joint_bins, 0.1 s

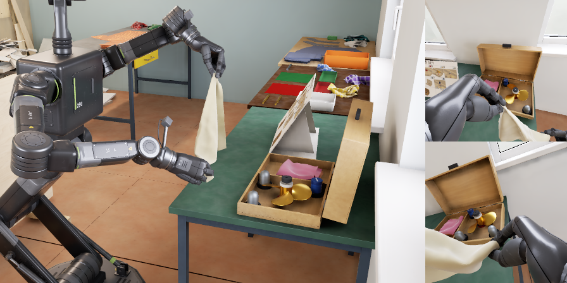R joints 70 57 -82 105 38 -26 109, 566 -145 943, 22 78 -58, 96 -28 0, 0, tips 15 37 125, 24 48 125, 8 48 126, -10 43 56, -22 42 51. L joints 118 26 -86 97 72 -85 113, 540 26 1203, 25 -44 -86, -86 -51 1, 0, tips 16 -43 125, 26 -50 126, 8 -50 126, -10 -43 56, -22 -42 51. Torso joints 283. Base. Camera 930 -1431 1556, -24 90 -36, 96 27 2

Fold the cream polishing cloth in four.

132 129 124 127 135 130 122 0 128 128 128 128 128 128 128 128 128 128 128 128 128 128 128 127 130 129 130 128 130 126 0 128 128 128 128 128 128 128 128 128 128 128 128 128 128 128 128 128 128 128
